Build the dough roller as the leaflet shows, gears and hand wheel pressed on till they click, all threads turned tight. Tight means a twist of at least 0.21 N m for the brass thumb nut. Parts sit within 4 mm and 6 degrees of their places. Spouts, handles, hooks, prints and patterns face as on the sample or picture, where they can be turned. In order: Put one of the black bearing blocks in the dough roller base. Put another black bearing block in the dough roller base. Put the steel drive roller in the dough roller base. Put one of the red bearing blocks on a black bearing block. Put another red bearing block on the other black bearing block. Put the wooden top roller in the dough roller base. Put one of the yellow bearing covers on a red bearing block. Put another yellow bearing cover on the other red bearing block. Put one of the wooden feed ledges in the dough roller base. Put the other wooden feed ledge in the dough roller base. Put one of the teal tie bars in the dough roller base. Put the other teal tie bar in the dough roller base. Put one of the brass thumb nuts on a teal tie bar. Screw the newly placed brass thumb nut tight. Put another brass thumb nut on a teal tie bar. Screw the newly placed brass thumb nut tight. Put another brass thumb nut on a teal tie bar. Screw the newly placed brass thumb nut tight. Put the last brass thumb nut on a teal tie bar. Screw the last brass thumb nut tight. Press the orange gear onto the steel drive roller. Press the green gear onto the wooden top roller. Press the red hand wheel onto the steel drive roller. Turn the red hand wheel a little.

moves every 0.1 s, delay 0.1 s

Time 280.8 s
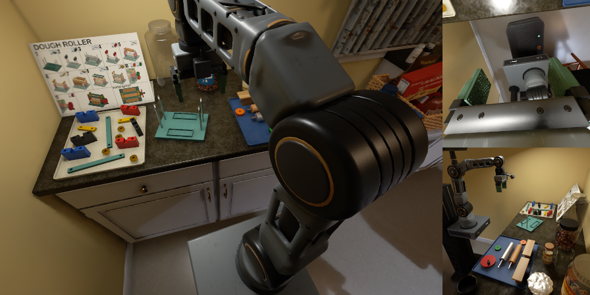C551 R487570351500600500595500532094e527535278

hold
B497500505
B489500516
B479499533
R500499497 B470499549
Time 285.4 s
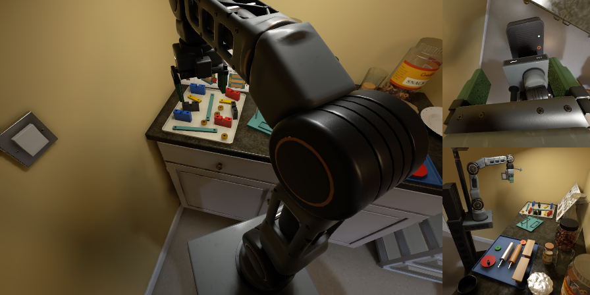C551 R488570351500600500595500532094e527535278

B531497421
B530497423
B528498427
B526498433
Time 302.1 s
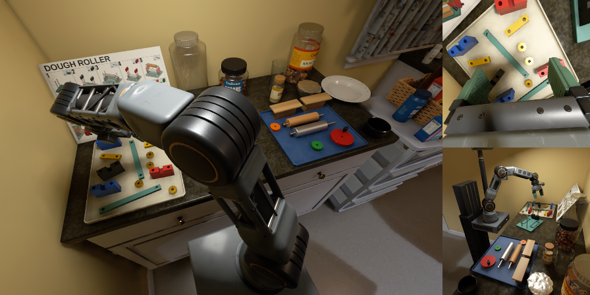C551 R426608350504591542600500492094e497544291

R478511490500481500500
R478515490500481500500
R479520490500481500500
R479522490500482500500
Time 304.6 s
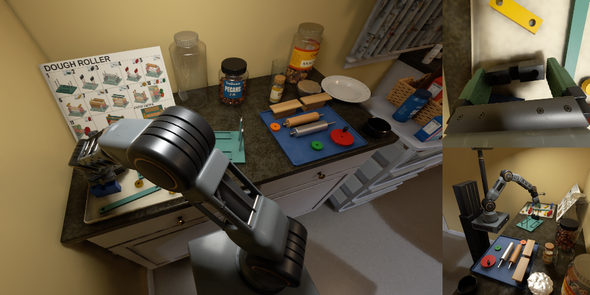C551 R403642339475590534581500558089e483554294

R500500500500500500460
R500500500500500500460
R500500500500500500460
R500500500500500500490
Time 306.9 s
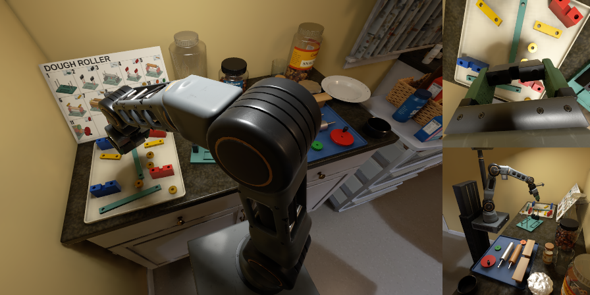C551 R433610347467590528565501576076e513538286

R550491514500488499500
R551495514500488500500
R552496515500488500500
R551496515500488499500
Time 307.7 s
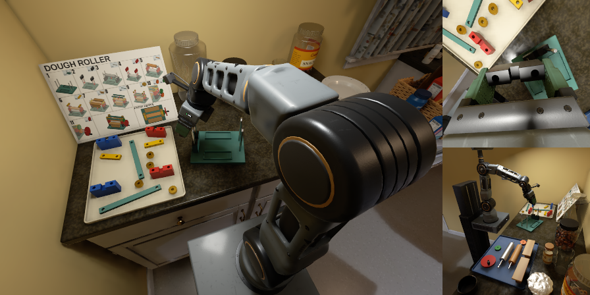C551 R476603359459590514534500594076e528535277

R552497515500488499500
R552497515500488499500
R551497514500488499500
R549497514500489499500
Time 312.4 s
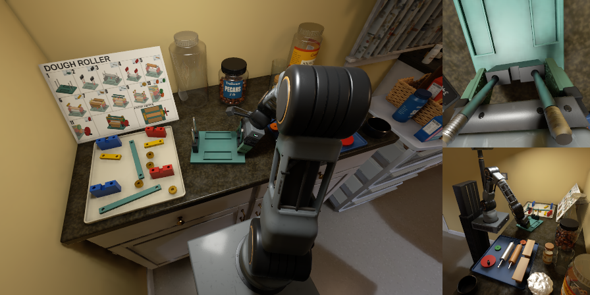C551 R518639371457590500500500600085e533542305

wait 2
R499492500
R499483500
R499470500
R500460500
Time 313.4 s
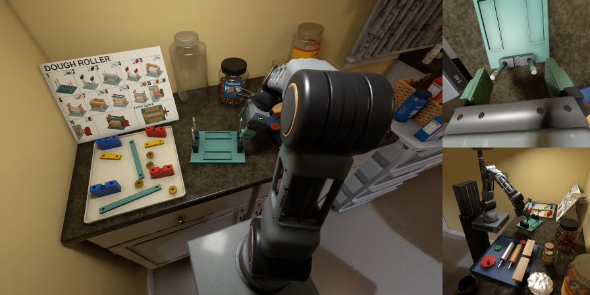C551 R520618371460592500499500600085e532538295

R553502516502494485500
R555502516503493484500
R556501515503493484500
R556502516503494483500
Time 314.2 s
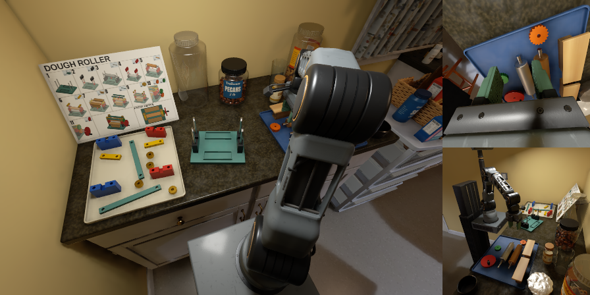C551 R565617384503600504481496598046e540542305

R550521515505494486500
R546527514505494487500
R538528512504495489500
R530525509503496491500
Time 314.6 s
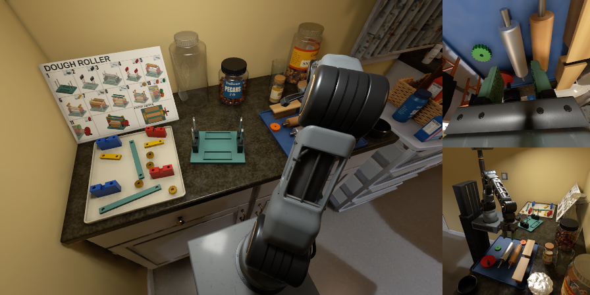C551 R586624390522597512472495596046e545547311

R518521506503498494500
R508517503502499497500
R502510501
hold
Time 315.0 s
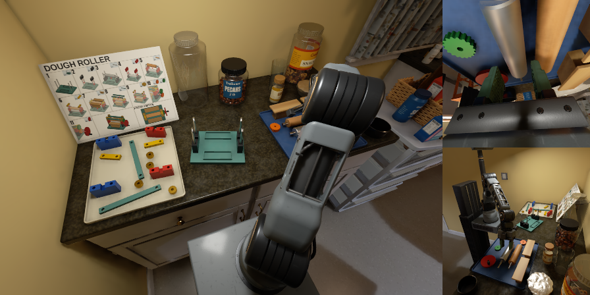C551 R595633393530594516468494595046e549550315

R500501500
hold
R499501500
R499506500
R498512500
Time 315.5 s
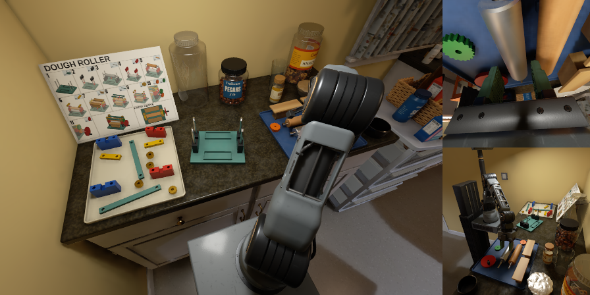C551 R595635393531594517468494594046e549551316

R498519500
R498522500
R499520500
R500515501
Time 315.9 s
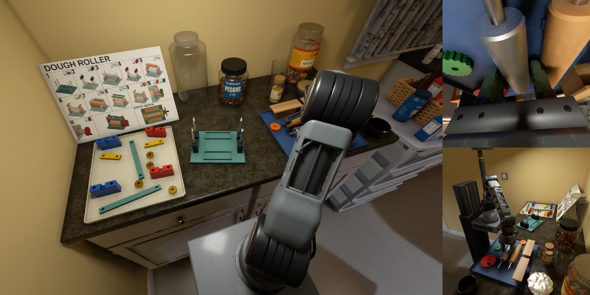C551 R594643393530594516468494594046e550553318

hold
R500502500
R500500500500500500460
R500500500500500500460
R500500500500500500460
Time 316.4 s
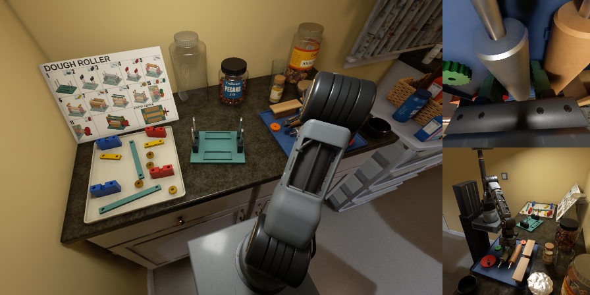C551 R594646393531594516468494594046e550554320

R500500500500500500460
hold
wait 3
R500493500
R499483500
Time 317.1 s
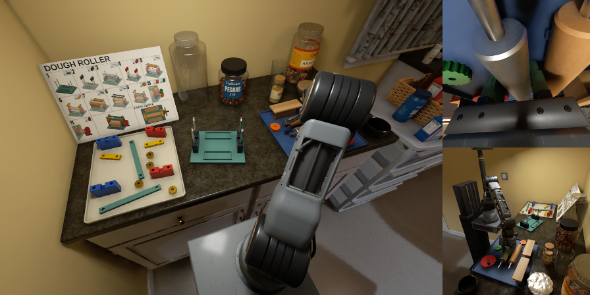C551 R594646393531594516468494594040e550554320

R494468499
R487457497501501500500
R480452496500502499500
R475452495500503500500
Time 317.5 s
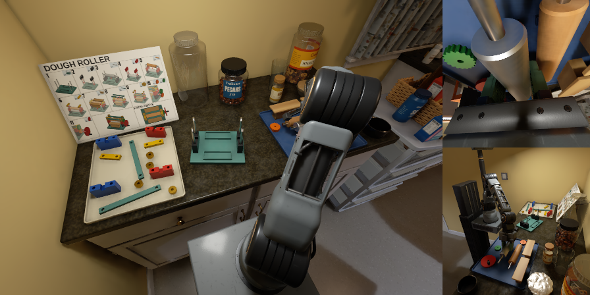C551 R591635393530594516468494595040e547550315

R472452494500503500500
R471453493500503500500
R469455493500503500500
R466457493500503500500
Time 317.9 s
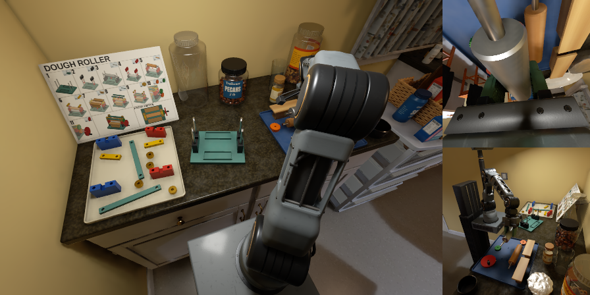C551 R580615390531594515472494596040e540543306

R461463491500504500500
R455472490500504500500
R450482489500505500500
R448490488500505500500
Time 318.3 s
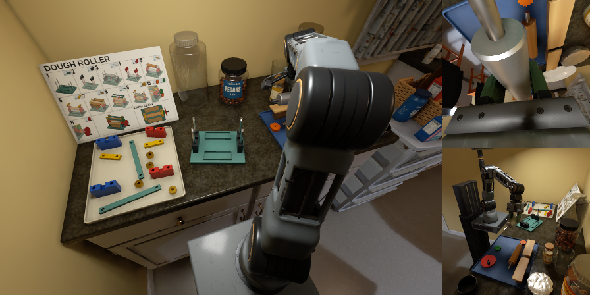C551 R564600386532594513478494597040e534539297

R447495487500505500500
R447498487499505500500
R446499488499505500500
R446499488500505501500
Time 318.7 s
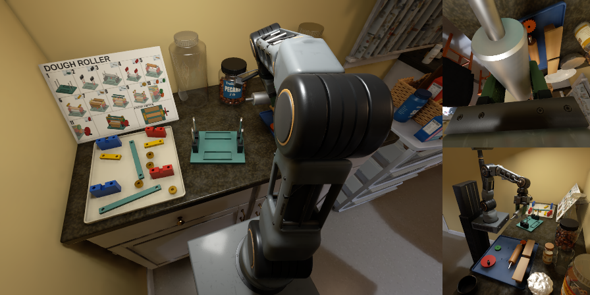C551 R542598381533594511485494599040e529537292

R447499487500505501500
R447499487500506500500
R446500488500506500500
R447503489500505500500
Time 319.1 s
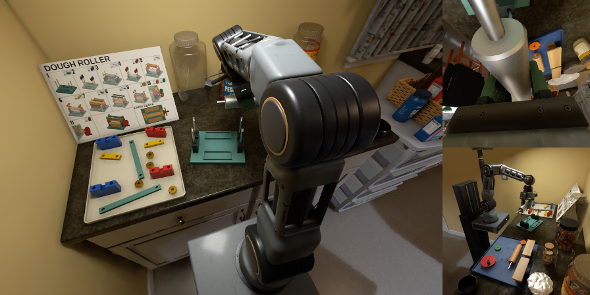C551 R519598375534594508493494600040e524537291

R454516489500504500500
R464531491500503500500
R479543495500502501500
R491547498
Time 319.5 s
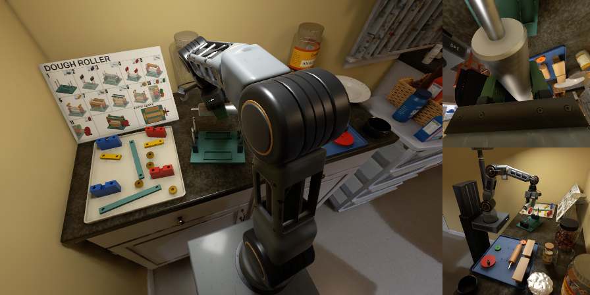C551 R500605371534594506499494600040e519539294

R498543499
R499534499
R500524499500500500500
R500516499
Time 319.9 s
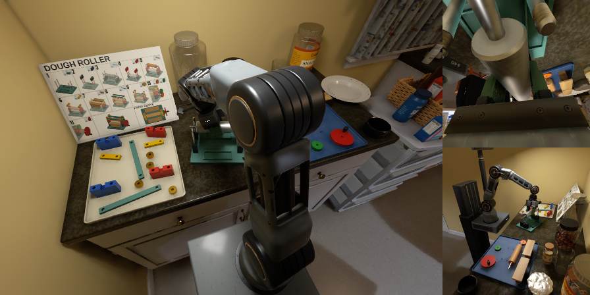C551 R497625371534594506500494600040e516541301

R500507500
hold
hold
R500498499
hold
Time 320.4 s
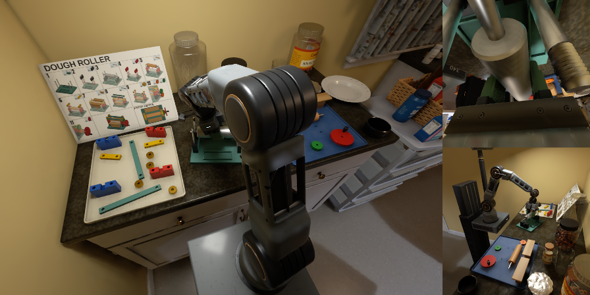C551 R497628371534594506500494600040e515542302

R500499500
R501501500
R501502500
R501502500
R501502500
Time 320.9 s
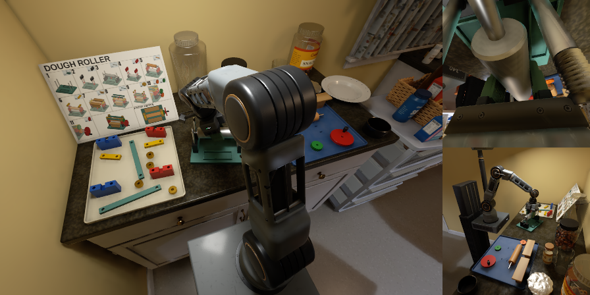C551 R498629371534594506500494600040e515542302

R501503500
R500503500500501500500
R500503499
R500503499
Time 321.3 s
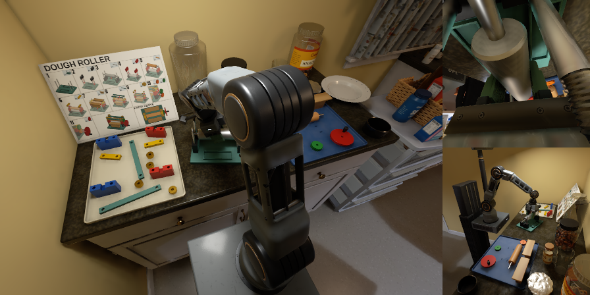C551 R498631371534594506501494600040e515542303

R500503500
R500501500
hold
R500498499
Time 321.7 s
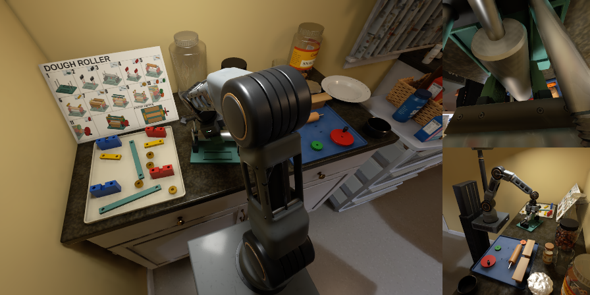C551 R498633371534594505501494600040e514543303

hold
hold
R500503500
R500508500
R500510500
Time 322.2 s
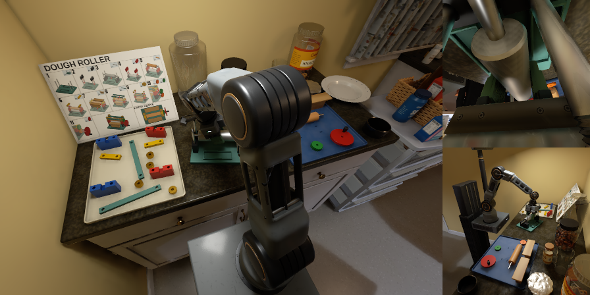C551 R498634371534594506501494600040e514543304

R500507500
R500503499
hold
hold
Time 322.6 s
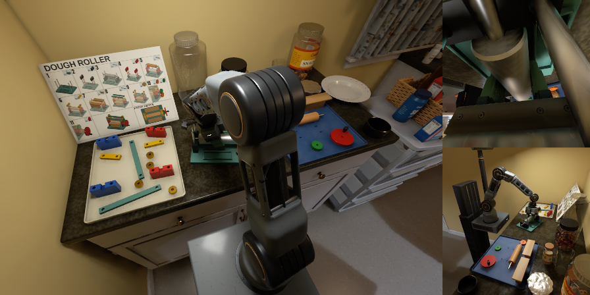C551 R498638371534594505501494600040e513544305

hold
R500500500500500500513
hold
hold
hold
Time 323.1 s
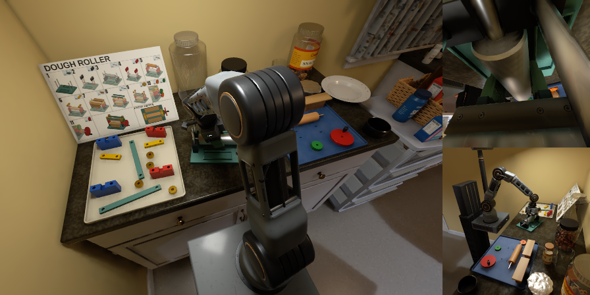C551 R498638371534594505501494600040e513544306

hold
hold
hold
hold
R500493500
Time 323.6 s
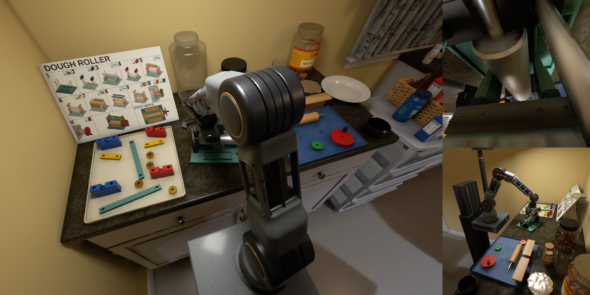C551 R498638371534594505501494600053e513544306

R500483499
R498471497500501500500
R494463495500504501500
R487461490499510502500
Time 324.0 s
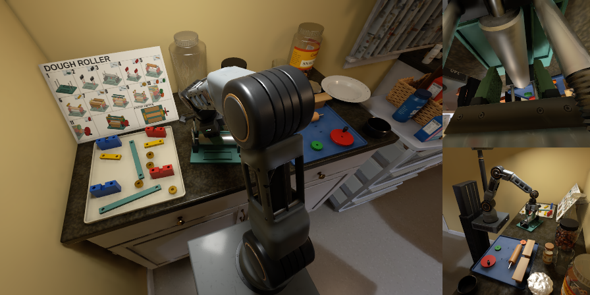C551 R497629370533594505502494600053e515542302

R481463487499515504540
R477467485500517505540
R476470485500518504540
R477477485500518504540
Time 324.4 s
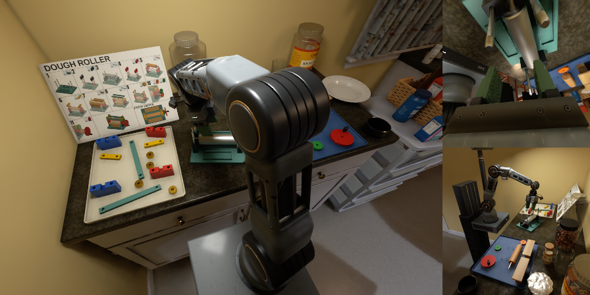C551 R489613364528596498524495597054e516540297

R477484486501518505536
R477491485501518505500
R476496485501517504500
R476499486501517504500
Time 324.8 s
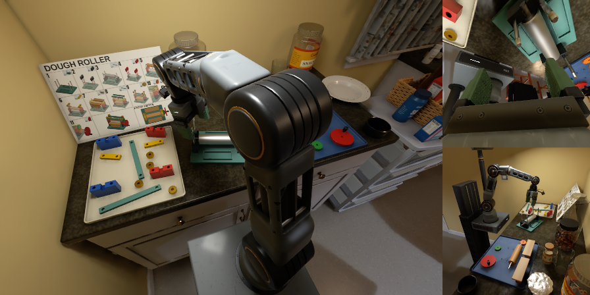C551 R479607357520598493550496587090e516539294

R477500486502518504500
R477500485502518504500
R477501485503518504500
R476504486503518504500
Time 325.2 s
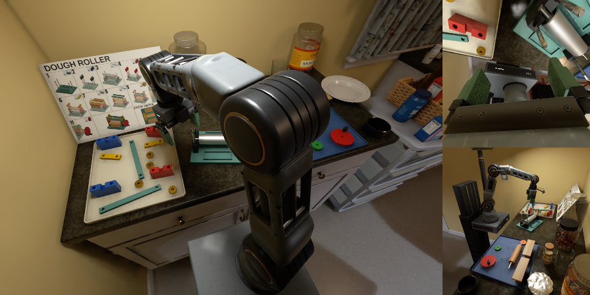C551 R469607351513599491571497571094e515539292

R477507486503517504500
R477514487503517504500
R477520487504518504500
R477527487504518503500
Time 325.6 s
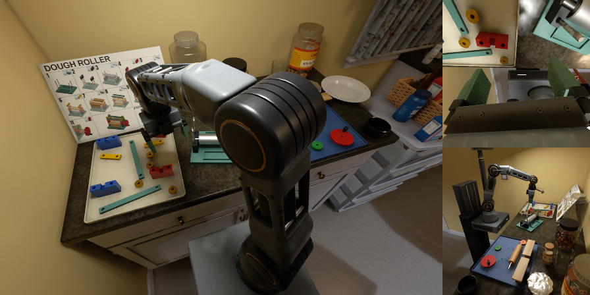C551 R459612345505600494587499549094e513539290

R478532487504517502500
R482531488503514502500
R486526491503511502500
R491521495502507502500
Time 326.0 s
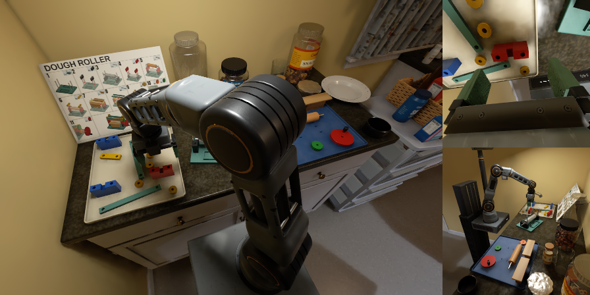C551 R450624340501600499596499528094e509540291

R496516498501503501500
R499508499500501500500
hold
R500500500
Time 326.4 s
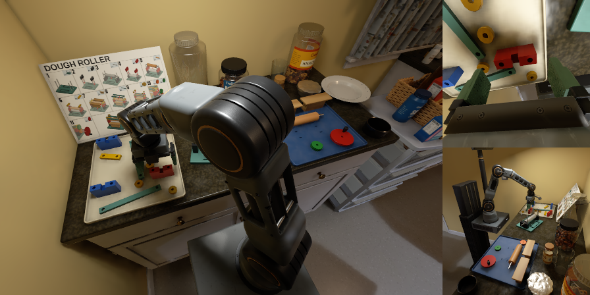C551 R448630339500600500597500523094e506541292

hold
R500501500
R500505500
R500512500
R499519500
R499523500
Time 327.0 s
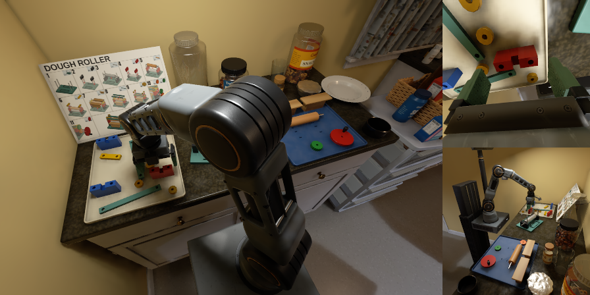C551 R448633339500600500597500523094e505542293

R500520500
R501514500
R500507500500500501500
R500502500
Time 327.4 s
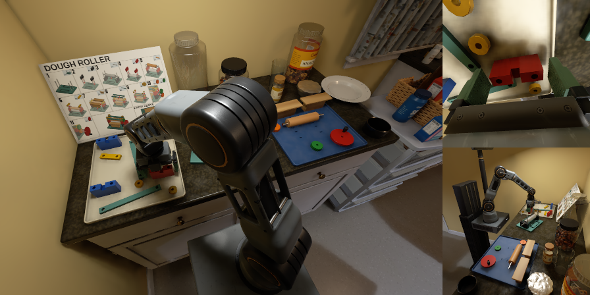C551 R448641339500600500597500523094e502543295

hold
R500499500500500500460
R500500500500500500460
R500500500500500500460
